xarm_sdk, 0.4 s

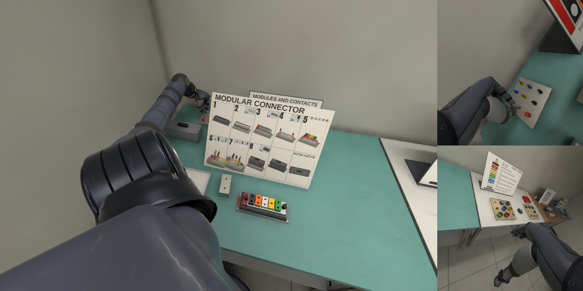R 408 -364 337, 0 0 -100, 100 0 0, 96, tips 15 -12 123, 21 106 124, 4 106 125, -13 107 122, -28 104 102. L 416 746 58, 0 0 -100, -95 -30 0, 0, tips 15 -37 124, 17 -54 125, 7 -44 66, -10 -41 59, -21 -40 54. Base. Head 59 49. Camera 91 67 647, 34 56 -75, 85 -52 0
right.set_servo_cartesian([407.8, -364.0, 337.0, 179.9, 0.0, 90.0])
right.set_gripper_position(850)
right.move_thumb(14.9, -12.0, 123.1)
right.move_index(21.1, 105.6, 124.2)
right.move_middle(3.9, 106.2, 125.3)
right.move_ring(-12.5, 106.7, 121.6)
right.move_little(-28.2, 104.4, 102.2)
left.set_servo_cartesian([416.1, 746.2, 58.4, 180.0, 0.2, -72.3])
left.set_gripper_position(0)
left.move_thumb(14.9, -37.1, 123.9)
left.move_index(16.6, -54.2, 125.2)
left.move_middle(6.6, -43.8, 66.5)
left.move_ring(-9.9, -40.9, 58.8)
left.move_little(-21.3, -39.7, 53.6)
base.move(0.0, 0.0, 0.0)
head.move(58.7, 48.8)

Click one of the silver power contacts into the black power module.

right.set_servo_cartesian([407.9, -364.1, 337.0, 179.9, 0.0, 90.0])
left.set_servo_cartesian([411.9, 741.3, 65.5, 179.8, 0.0, -73.8])
left.move_thumb(15.8, -47.4, 120.7)
left.move_index(18.1, -43.5, 121.3)
left.move_middle(6.6, -43.8, 64.1)
left.move_ring(-9.9, -41.6, 56.4)
left.move_little(-21.5, -41.2, 51.6)
base.move(0.2, 0.0, 0.0)
